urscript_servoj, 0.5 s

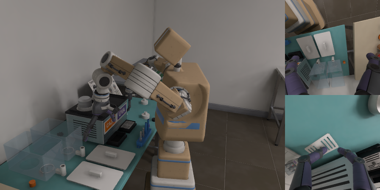R joints 92 71 -121 78 -49 13 -28, 371 -531 57, 15 15 -98, -63 78 2, 27, tips 0 -22 146, 0 21 146. L joints 147 47 -120 115 -84 34 36, 348 330 362, 8 -4 -100, 42 91 0, 126, tips 0 94 133, 0 -94 134. Torso joints 478. Base. Camera 114 1167 868, 7 -93 -37, -100 -8 3
servoj([1.5972, 1.2308, -2.1181, 1.3611, -0.8558, 0.2256, -0.4909]) # right
rq_move(201) # right
set_thumb([0.000, -0.022, 0.146]) # right
set_index([0.000, 0.021, 0.146]) # right
servoj([2.5575, 0.8236, -2.0938, 1.9988, -1.4591, 0.5999, 0.6293]) # left
rq_move(0) # left
set_thumb([0.000, 0.094, 0.133]) # left
set_index([0.000, -0.094, 0.134]) # left
set_torso([0.478])
set_base([0.000, 0.000, 0.0000])

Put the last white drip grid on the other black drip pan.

servoj([1.5658, 0.8754, -2.2355, 0.7426, -0.9686, 0.6655, -1.2285]) # right
rq_move(200) # right
set_thumb([0.000, -0.021, 0.146]) # right
set_index([0.000, 0.022, 0.146]) # right
servoj([2.5609, 0.8250, -2.0922, 2.0023, -1.4611, 0.6024, 0.6309]) # left
set_index([0.000, -0.093, 0.133]) # left
set_base([0.000, 0.000, 0.0002])
